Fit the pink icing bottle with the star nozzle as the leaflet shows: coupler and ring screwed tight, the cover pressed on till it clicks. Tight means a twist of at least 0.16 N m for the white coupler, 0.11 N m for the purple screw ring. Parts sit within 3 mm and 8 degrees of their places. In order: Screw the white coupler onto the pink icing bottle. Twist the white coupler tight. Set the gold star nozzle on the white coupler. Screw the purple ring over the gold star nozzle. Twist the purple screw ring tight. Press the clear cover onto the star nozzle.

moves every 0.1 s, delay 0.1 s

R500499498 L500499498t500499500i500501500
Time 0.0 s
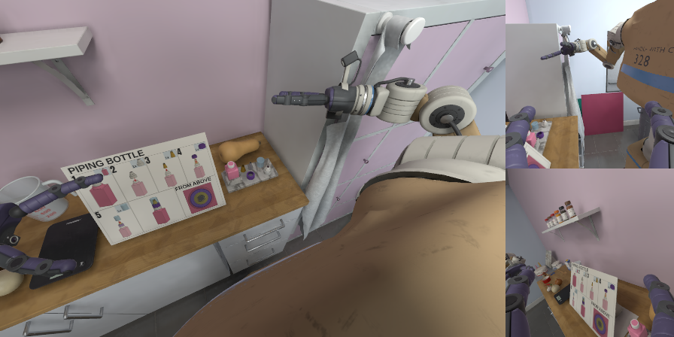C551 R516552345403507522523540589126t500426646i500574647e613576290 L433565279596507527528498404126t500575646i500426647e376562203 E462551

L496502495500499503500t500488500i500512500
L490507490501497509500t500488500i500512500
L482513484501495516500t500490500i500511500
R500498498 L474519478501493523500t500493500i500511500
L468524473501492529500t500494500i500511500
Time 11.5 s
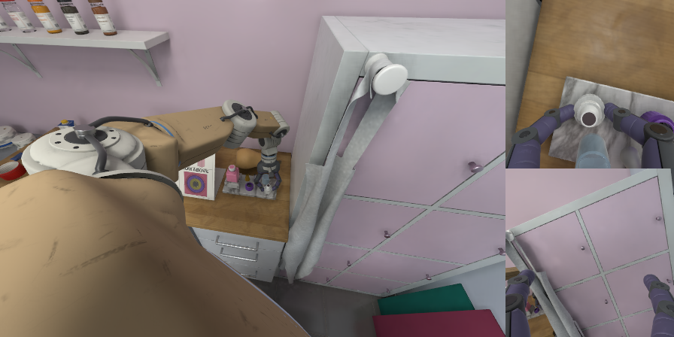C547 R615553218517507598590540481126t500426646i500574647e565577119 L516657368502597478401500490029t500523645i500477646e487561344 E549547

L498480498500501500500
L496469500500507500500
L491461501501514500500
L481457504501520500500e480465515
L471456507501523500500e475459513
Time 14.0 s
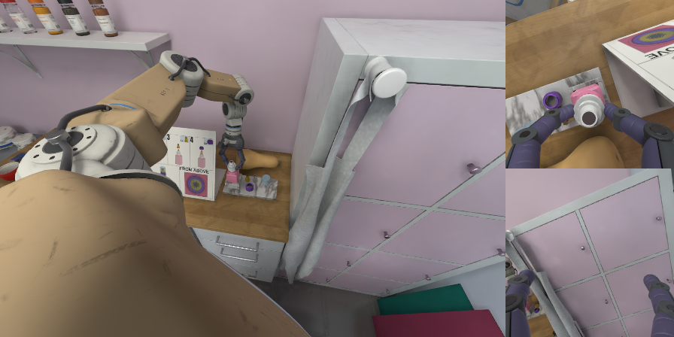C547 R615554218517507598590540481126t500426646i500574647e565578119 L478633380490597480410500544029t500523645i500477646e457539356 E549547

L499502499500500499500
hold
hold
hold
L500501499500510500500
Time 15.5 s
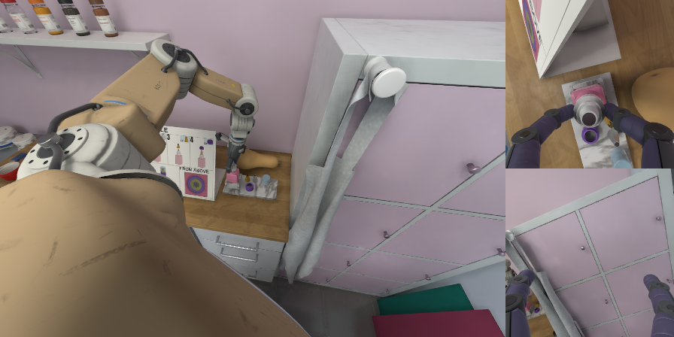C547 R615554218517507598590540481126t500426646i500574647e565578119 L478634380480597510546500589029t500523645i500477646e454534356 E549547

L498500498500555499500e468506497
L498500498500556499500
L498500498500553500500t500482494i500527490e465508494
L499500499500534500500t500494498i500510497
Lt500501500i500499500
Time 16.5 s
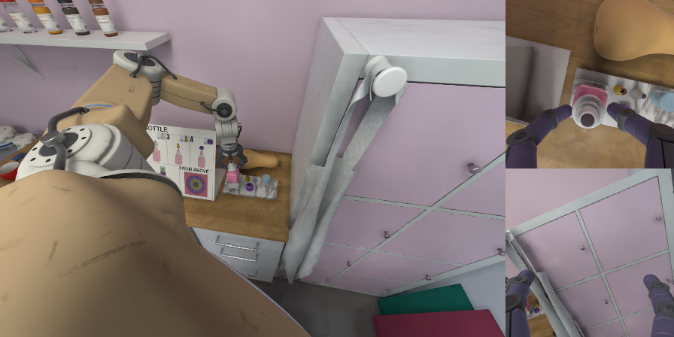C547 R616554218517507598590540481126t500426646i500574647e566577119 L478634380498598522600500509042t500530645i500471646e436538354 E549547

L499498499500496500500
L500498499500476500500
L501498500500454500500
L502498501500443500500
L501498501500440500500
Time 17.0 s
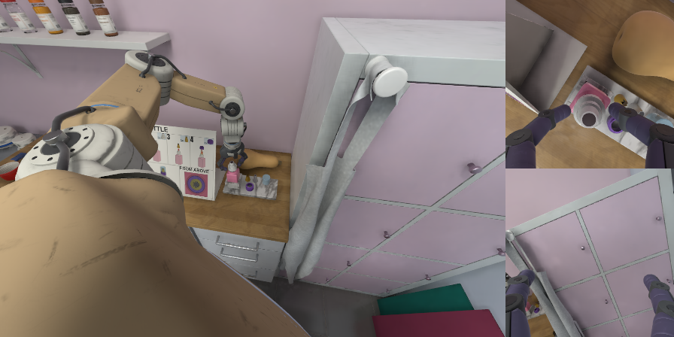C547 R616554218517507598590540481126t500426646i500574647e566577119 L478634380489598519586500551044t500531645i500470646e441538355 E549547

L500498500500439501500e531503503
L499499500500439501500e531496502
L499499501501440501500
L499498502501439500500e519500500
L498498501500440500500
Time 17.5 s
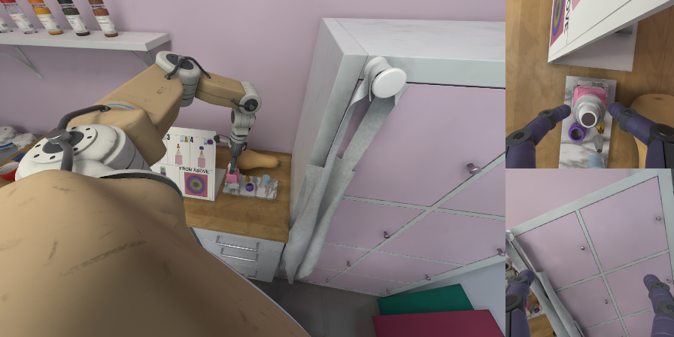C547 R615554218517507598590540481126t500426646i500574647e565578119 L478634380478597498492500600044t500531645i500470646e455539356 E549547

L498498501500441500500e508504499
L497499500500447500500
L498499500500457500500t500501500
L498499499500471500500t500497500i500506499
L498499499500484500500i500504500
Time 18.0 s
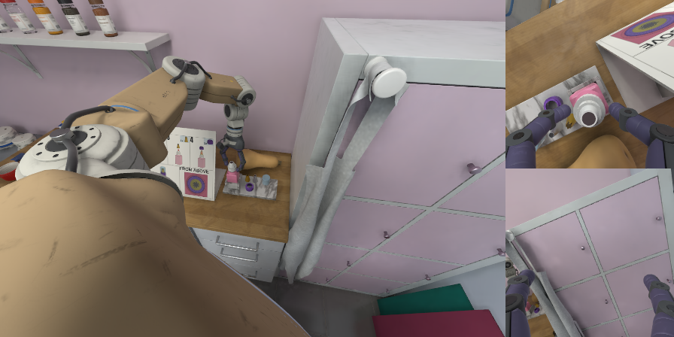C547 R615554218517507598590540481126t500426646i500574647e565578119 L478634380488597481415500552044t500531645i500470646e458541356 E549547

Lt500492500i500507500
Lt500493499i500511498
L499498499500500500500t500486496i500523492
Lt500480491i500533485
Lt500480492i500531486
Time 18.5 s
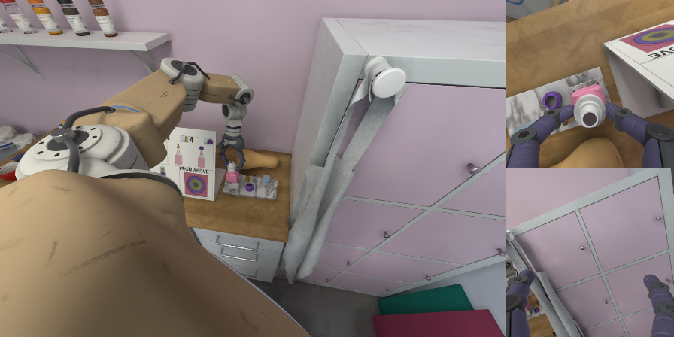C547 R615554218517507598590540481126t500426646i500574647e565578119 L478634380490597479410500544031t500524645i500477646e457542356 E549547

L499499499500504500500t500477491i500533486
L500499498500524500500
L501499498501546500500e509489500
L501499498501557500500i500533485
L500499498500559500500
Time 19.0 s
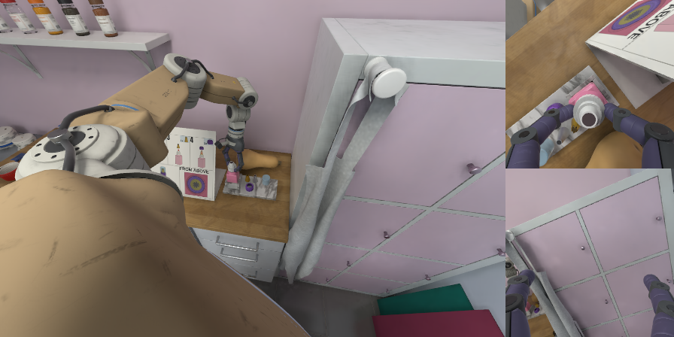C547 R615554218517507598590540481126t500426646i500574647e565578119 L478635380482597486438500579030t500523645i500477646e458540356 E549547

L500499498500558500500
L500499498500558500500
L499499498500559500500
L499499497500559499500e476500500
L499499497500559499500e469507499
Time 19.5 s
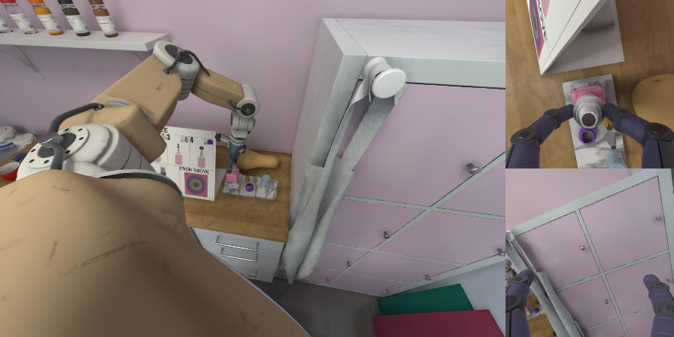C547 R615555218517507598590540481126t500426646i500574647e565578119 L478635380479597509541500591030t500523645i500477646e455535356 E549547

L498499498500558500500
L498499498500558500500e466506496
L499499498500554499500t500484494i500526490
L499499499500535499500t500494499i500509498
L499499499500513500500t500501500i500499500
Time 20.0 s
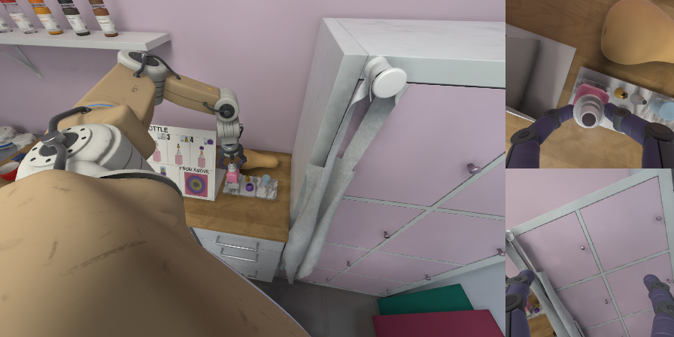C547 R616554218517507598590540481126t500426646i500574647e566578119 L478635380497597522599500514030t500523645i500476646e438537354 E549547

L500499499t500503500i500497500
L500499499500500500500t500504500i500497500
Lt500503500
Li500499500
hold
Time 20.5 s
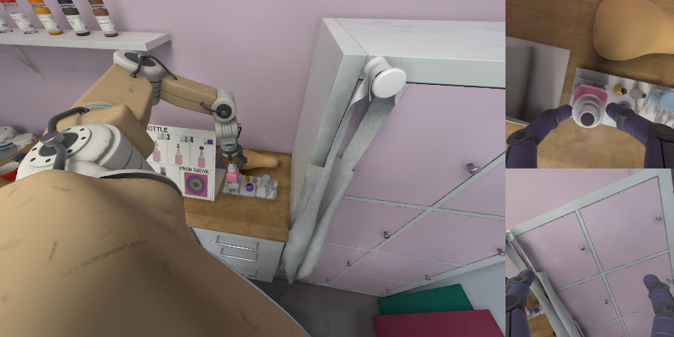C547 R616554218517507598590540481126t500426646i500574647e565577119 L478635379498597522600500508039t500528645i500472646e436538354 E549547

L499499499500496500500t500501500i500499500
L500498500500476500500t500502500i500499500
L501498501500453500500i500499500
L502498501500441500500i500499500
L501499500500439501500
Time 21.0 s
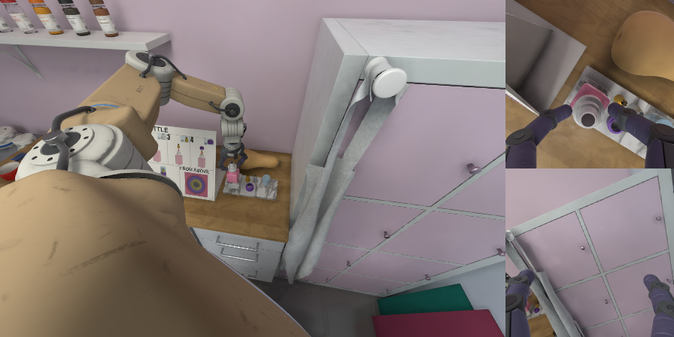C547 R616554218517507598590540481126t500426646i500574647e566578119 L478635380489598519586500551042t500530645i500471646e441538355 E549547

L500498500500439501500t500501501
L499498500500440500500e526500502
L498499501500439500500e525497501
L498498502500441500500
L499498501500441501500e516503499
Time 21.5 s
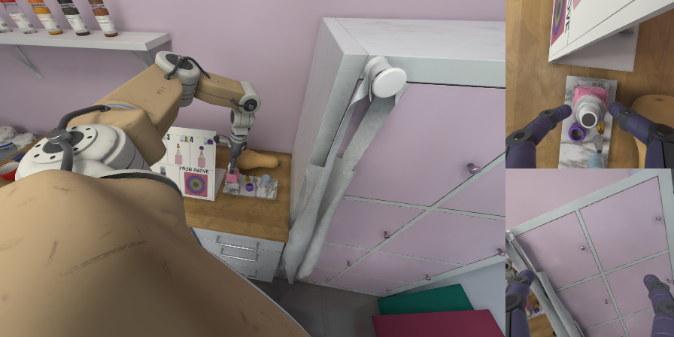C547 R615554218517507598590540481126t500426646i500574647e565578119 L478635380478598498492501600043t500531646i500471646e455539356 E549547

Re502500500 L498499500500441501500
L498498501501447500500
L497499500500457500500t500494500i500505500e498502499
L497500499500470500500t500497500i500503500
L499498499500484500500t500490497i500514496
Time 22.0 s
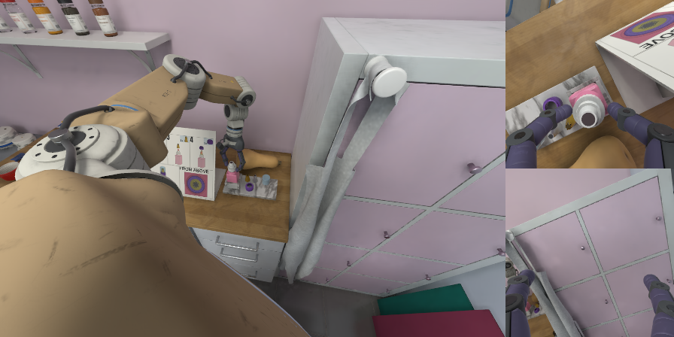C547 R615554218517507598590540481126t500426646i500574647e565577119 L478634380488597480415500552038t500528646i500473646e458540356 E549547

L499498499500494500500t500494500i500499500
Lt500500501i500500501
Lt500492498i500514497
Lt500483493i500529489
L499499499500504500500t500477490i500535484
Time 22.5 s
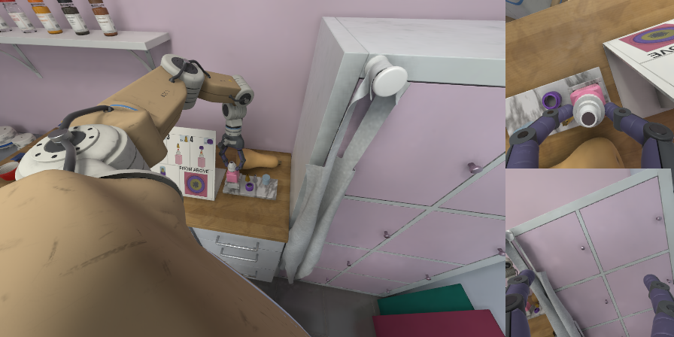C547 R615554218517507598590540481126t500426646i500574647e565577119 L478634380490597480410500544032t500524646i500475646e457540356 E549547

L500499499500524500500t500478491
L501499498501545500500t500477491i500535485
L501499498501556500500i500535484
L500499498500558500500
L500499498500559500500
